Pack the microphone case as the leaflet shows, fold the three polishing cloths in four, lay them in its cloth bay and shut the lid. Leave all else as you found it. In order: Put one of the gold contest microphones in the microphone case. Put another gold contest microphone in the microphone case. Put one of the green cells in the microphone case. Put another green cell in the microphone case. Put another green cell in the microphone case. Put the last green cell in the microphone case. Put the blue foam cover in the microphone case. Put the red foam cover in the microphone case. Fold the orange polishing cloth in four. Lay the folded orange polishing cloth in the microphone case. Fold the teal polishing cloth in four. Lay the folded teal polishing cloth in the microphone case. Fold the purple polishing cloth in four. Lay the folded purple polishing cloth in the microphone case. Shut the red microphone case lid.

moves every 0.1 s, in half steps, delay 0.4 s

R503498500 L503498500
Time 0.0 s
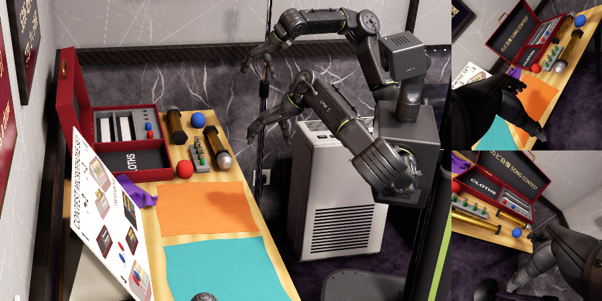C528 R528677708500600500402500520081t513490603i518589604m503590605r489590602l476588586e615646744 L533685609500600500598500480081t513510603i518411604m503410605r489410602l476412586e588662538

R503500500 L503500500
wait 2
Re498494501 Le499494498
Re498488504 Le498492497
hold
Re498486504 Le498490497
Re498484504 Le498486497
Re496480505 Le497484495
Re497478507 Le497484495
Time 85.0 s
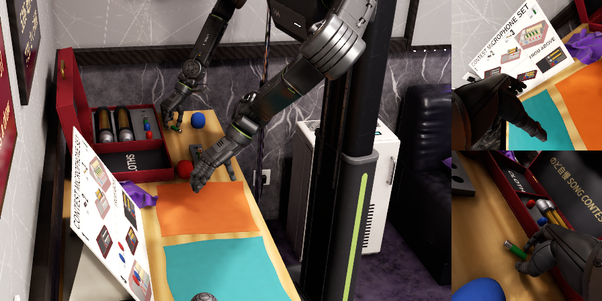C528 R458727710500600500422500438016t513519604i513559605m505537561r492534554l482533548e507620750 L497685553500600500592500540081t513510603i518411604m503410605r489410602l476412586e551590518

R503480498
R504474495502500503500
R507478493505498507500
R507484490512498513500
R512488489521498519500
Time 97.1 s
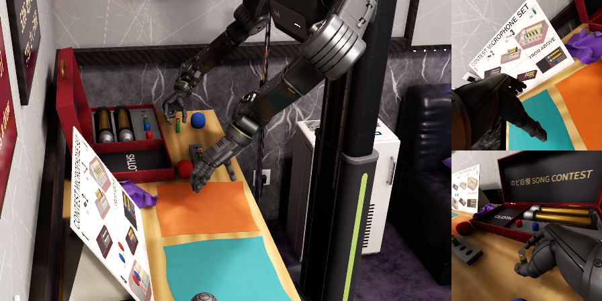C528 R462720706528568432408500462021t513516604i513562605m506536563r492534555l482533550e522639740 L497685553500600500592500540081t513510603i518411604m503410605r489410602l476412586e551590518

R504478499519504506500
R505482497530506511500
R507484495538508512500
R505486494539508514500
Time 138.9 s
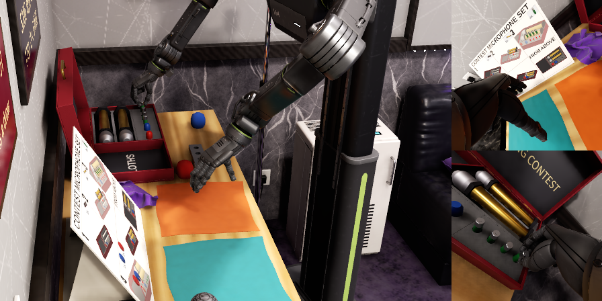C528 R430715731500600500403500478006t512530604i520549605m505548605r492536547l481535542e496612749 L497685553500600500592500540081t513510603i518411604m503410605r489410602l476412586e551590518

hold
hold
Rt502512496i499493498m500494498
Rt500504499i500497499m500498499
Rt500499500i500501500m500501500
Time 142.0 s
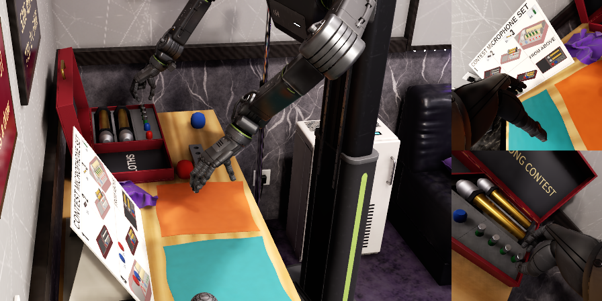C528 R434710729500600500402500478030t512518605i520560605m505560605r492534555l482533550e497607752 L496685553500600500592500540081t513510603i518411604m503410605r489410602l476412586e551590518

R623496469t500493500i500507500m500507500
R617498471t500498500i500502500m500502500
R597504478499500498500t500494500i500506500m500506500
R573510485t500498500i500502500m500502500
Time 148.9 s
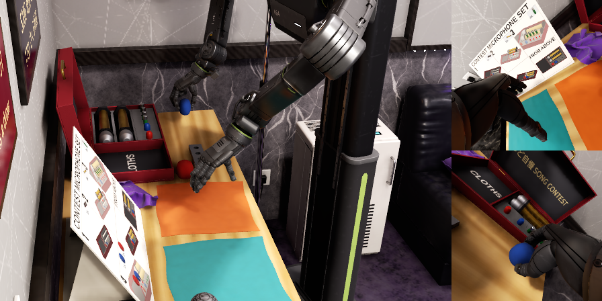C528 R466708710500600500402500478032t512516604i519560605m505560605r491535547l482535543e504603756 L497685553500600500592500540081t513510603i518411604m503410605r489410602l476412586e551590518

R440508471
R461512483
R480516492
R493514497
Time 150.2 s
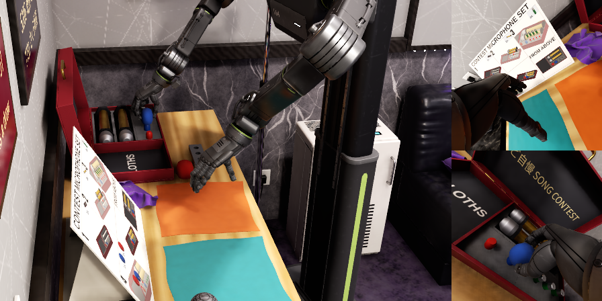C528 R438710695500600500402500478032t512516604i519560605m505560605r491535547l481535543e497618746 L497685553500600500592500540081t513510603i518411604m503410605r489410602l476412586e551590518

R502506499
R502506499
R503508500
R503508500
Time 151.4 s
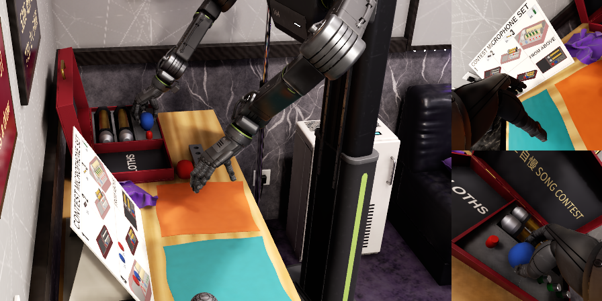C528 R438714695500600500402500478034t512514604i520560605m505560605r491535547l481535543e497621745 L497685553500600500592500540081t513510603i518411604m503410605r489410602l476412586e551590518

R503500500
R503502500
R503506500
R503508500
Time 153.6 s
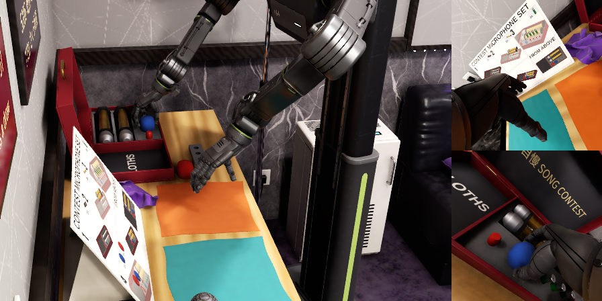C528 R438717695500600500402500478043t512508605i521564606m505563606r491536547l482535543e498624743 L497685553500600500592500540081t513510603i518411604m503410605r489410602l476412586e551590518

Rt501497500i499507500r500499503l500499503
Rt501500500r500499506l501498505
Rm501501500
Rr500499504
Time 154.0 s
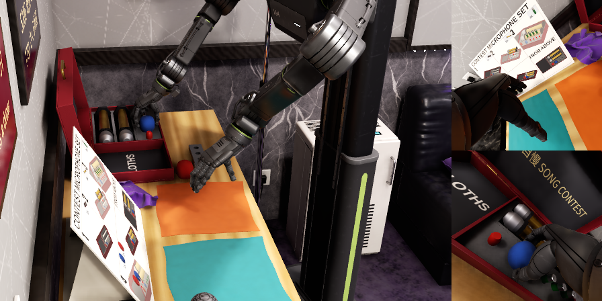C528 R438717695500600500402500478049t512506605i521567606m505567606r491536547l481535543e498624743 L497685553500600500592500540081t513510603i518411604m503410605r489410602l476412586e551590518

R503496500i500501500r500500502l500500501
R503488500l500500501
R503478500t500499500m500501500r500500501
R503470500
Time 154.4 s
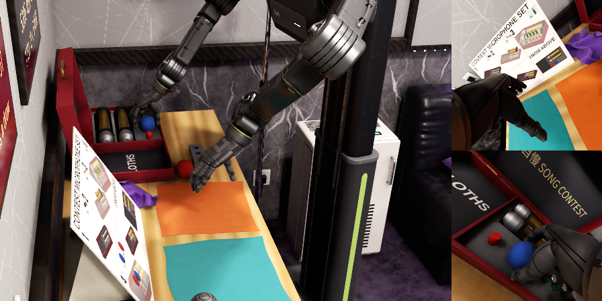C528 R438717695500600500402500478059t512504605i520574606m505575605r491534553l482533548e498624743 L497685553500600500592500540081t513510603i518411604m503410605r489410602l476412586e551590518

R506468501i500501500
R504468502
R506468501t500499500i500501500m500501500
R503468500
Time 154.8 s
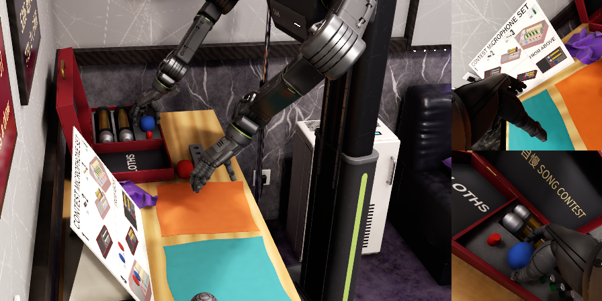C528 R438716695500600500402500478059t513503605i520575606m506575605r491534555l482533550e498623744 L497685553500600500592500540081t513510603i518411604m503410605r489410602l476412586e551590518

R503470500
R503480500
hold
R503496500
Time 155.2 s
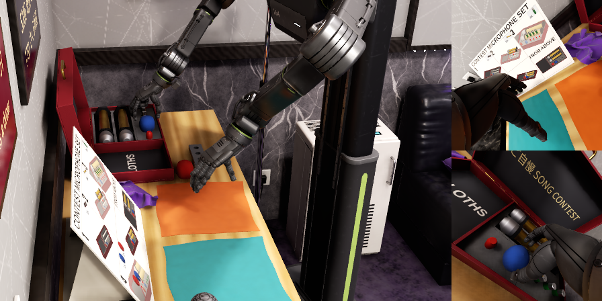C528 R438710695500600500402500478061t513503605i520576606m506576605r491534555l482533550e498619746 L497685553500600500592500540081t513510603i518411604m503410605r489410602l476412586e551590518

hold
hold
R517498476500486500500
R533498450500470500500i500501500m500501500
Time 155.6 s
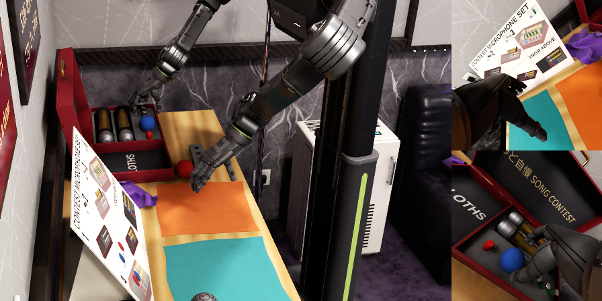C528 R439706695500600500402500478062t513502605i520576606m506576605r491534555l482533550e497616748 L497685553500600500592500540081t513510603i518411604m503410605r489410602l476412586e551590518

R543498430500458500500
R544498424500454500500
R544498424500454500500
R545498426500454500500t500499500
R545498426499454498500
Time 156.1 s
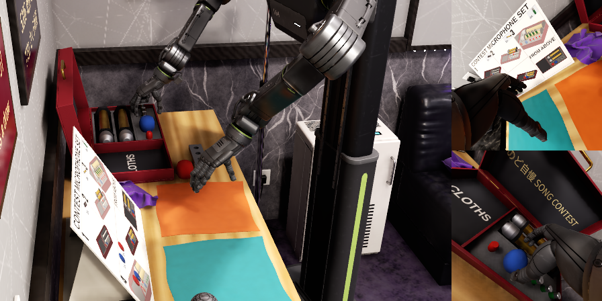C528 R441706692500600500404500471062t512502605i520576606m506577605r491534555l482533550e497616748 L497685553500600500592500540081t513510603i518411604m503410605r489410602l476412586e551590518

R545498426499454498500i500501500
R547498427499454498500e471508474
R547498427500454500500m500501500e469508470
R545498426500454500500
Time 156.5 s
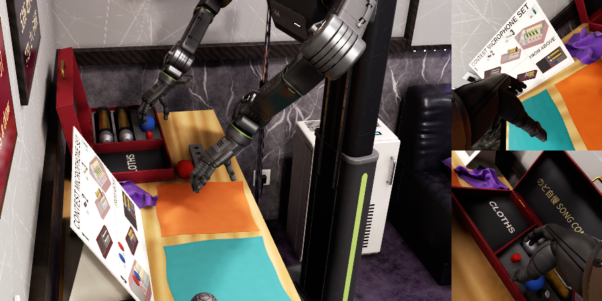C528 R447706680500600501414500449063t513502605i520577606m506577605r491534555l482533550e496618745 L497685553500600500592500540081t513510603i518411604m503410605r489410602l476412586e551590518

R545498426500454500500t500499500
R545498426499454498500
R544498427499456498500i500501500
R544498427499456498500
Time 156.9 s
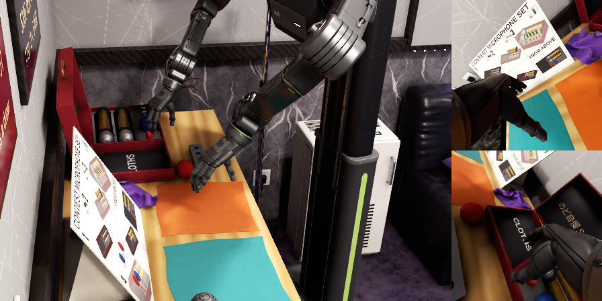C528 R456706665500600500434500424064t512501605i520578606m506577605r491534555l482533550e491620741 L497685553500600500592500540081t513510603i518411604m503410605r489410602l476412586e551590518

R545498429500454500500
R544500431500454500500
R541504437500456500500
R533512450499468498500
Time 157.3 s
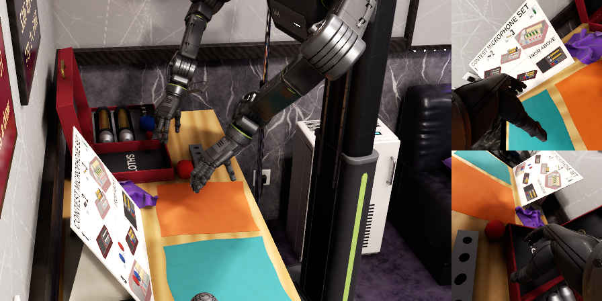C528 R463706652500600500458500409065t512500605i520578606m506578605r491534555l482533550e486622735 L497685553500600500592500540081t513510603i518411604m503410605r489410602l476412586e551590518

R525520463499480498500
R518526477500488500500
R516528484500492500500
R511520492
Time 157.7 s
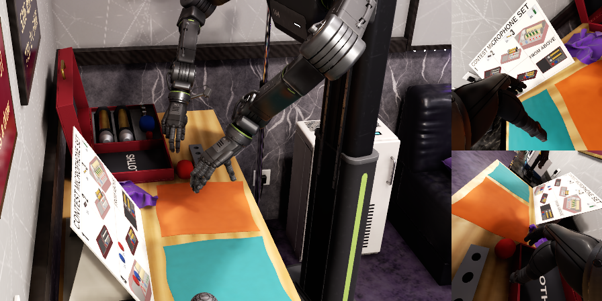C528 R470706639500600501484501401066t512500605i520578606m506578605r491534555l482533550e479623725 L497685553500600500592500540081t513510603i518411604m503410605r489410602l476412586e551590518

hold
R503502500
R501500502
hold
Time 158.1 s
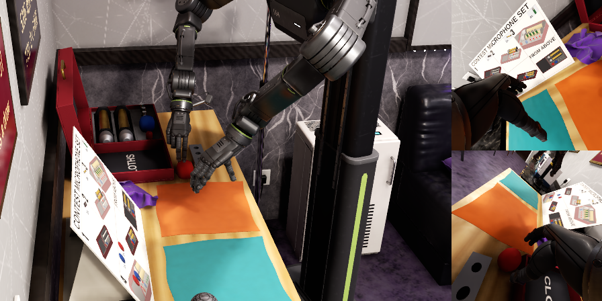C528 R473711634500600501495501400066t512500605i520578606m506578605r491534555l482533550e476626719 L497685553500600500592500540081t513510603i518411604m503410605r489410602l476412586e552590518

R501502502
R501510502t500504500m500498500
R503520500498498501500t500501500m499500500
R503526500t500503500i500499500m500498500
R503528500t500499500m500501500
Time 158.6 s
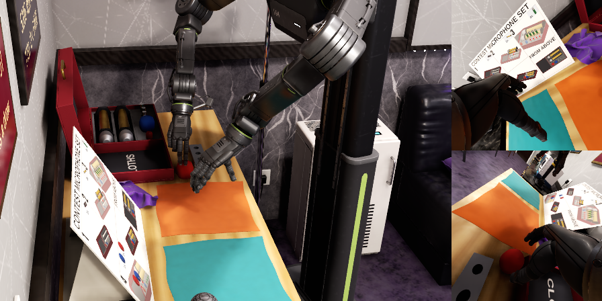C528 R474712633500600500495500400066t512500605i520578606m506578605r491534555l482533550e476627718 L497685553500600500592500540081t513510603i518411604m503410605r489410602l476412586e552590518

R502530503
R502530503m500501500
R501530502
R501528502
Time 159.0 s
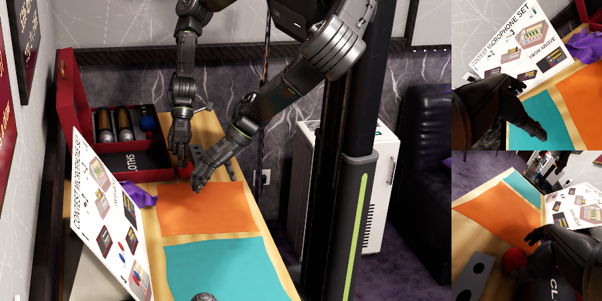C528 R474716633500600500496500400062t513503605i520578606m505577605r491534555l482533550e477628716 L497685553500600500592500540081t513510603i518411604m503410605r489410602l476412586e552590518

R501518502
R503508500
hold
hold
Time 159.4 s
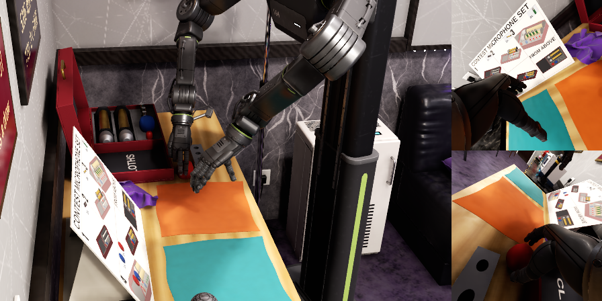C528 R474721633500600500496500400064t512501605i520578606m505578605r491534555l482533550e477630714 L497685553500600500592500540081t513510603i518411604m503410605r489410602l476412586e552590518

hold
Rt500504500i500497500m500495500
hold
Ri500497500m500495500
Rt500503500i500497500m500495500
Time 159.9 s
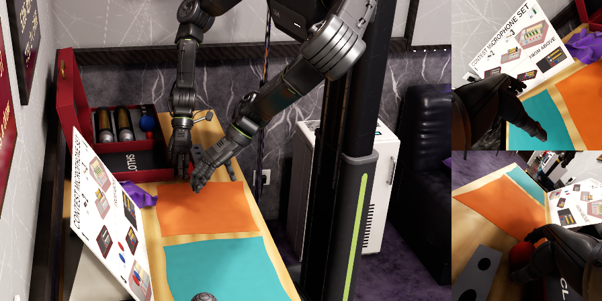C528 R474723633500600500496500400064t512501605i520578606m505578605r491534555l482533550e478631713 L497685553500600500592500540081t513510603i518411604m503410605r489410602l476412586e552590518

Rt500504500i500497500m500495500
Ri500497500m500495500
Rt500503500i500497500m500495500
Rt500503500i500497500m500495500
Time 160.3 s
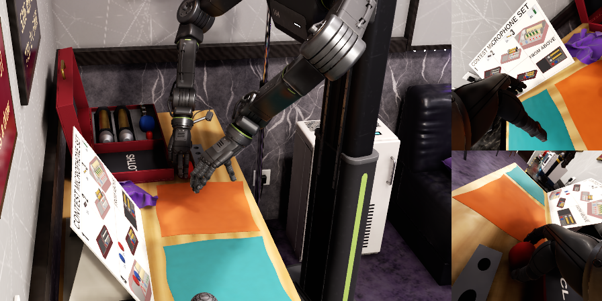C528 R474723633500600500496500400056t513505605i520574606m505573605r491534555l482533550e478631713 L497685553500600500592500540081t513510603i518411604m503410605r489410602l476412586e552590518

Rt500504500i500496500m500495500
Rt500499500i500496500m500499500
Ri500496500
Ri500495500
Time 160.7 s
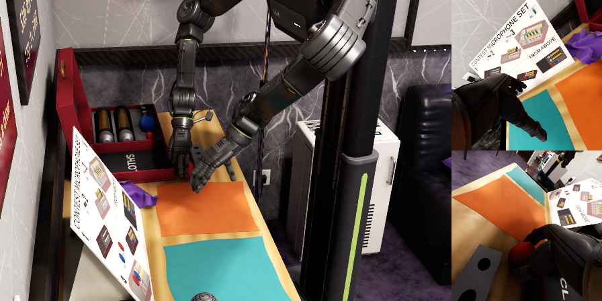C528 R474723633500600500496500400048t513509605i520571606m505566606r491534555l482533550e478631713 L497685553500600500592500540081t513510603i518411604m503410605r489410602l476412586e552590518

Ri500494500
Ri500494500
Rt500505499i500498499m500497499
Rt501511499i499498499m500495499r500500498l501500499
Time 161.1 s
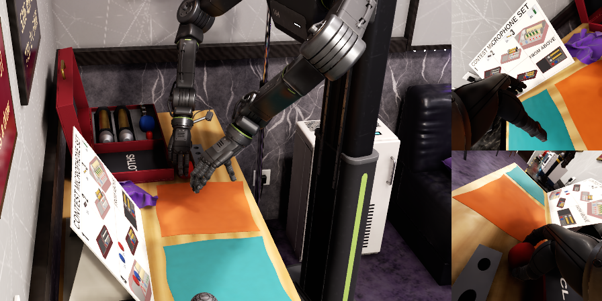C528 R474723633500600500496500400045t513508605i520566606m505565606r491534555l482533550e478631713 L497685553500600500592500540081t513510603i518411604m503410605r489410602l476412586e552590518

Rt501515499i499496499m500494499l501500498
Rt501512499i499494499m500495499r500500497
Rt501513499i499492499m500493498l501500498
Ri499491499m500492498r500500498l500500498
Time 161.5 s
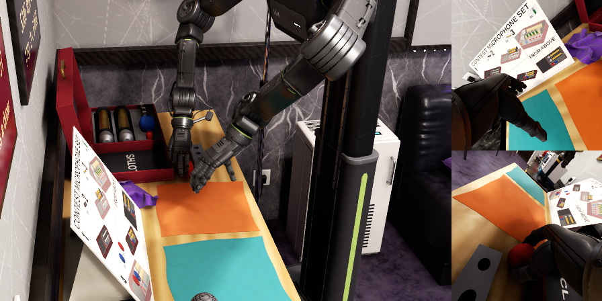C528 R474723633500600500496500400043t512508604i520563606m505564605r491534555l482533550e478631713 L497685553500600500592500540081t513510603i518411604m503410605r489410602l476412586e552590518

Rt500512499r500500498l500500498
Ri500493499r500500498l500500498
hold
Rt500510499i500496499m500496499r500500498l500501498
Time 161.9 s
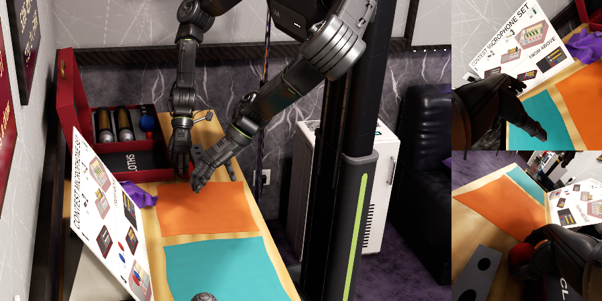C528 R474723633500600500496500400039t513511604i520563605m505562605r492534553l483533547e478631713 L497685553500600500592500540081t513510603i518411604m503410605r489410602l476412586e552590518

Rt501508499m500497499r500500498
Rr500501498
Rl500501499
hold
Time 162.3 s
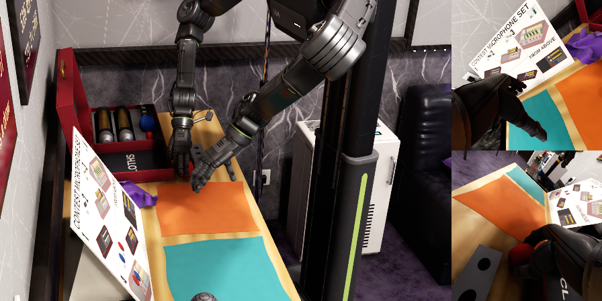C528 R474723633500600500496500400036t512512605i520561605m506560605r492534550l482533545e478631713 L497685553500600500592500540081t513510603i518411604m503410605r489410602l476412586e552590518

R501488502
R500470503r500501499e490482510
R501454504e486474518
R501446504
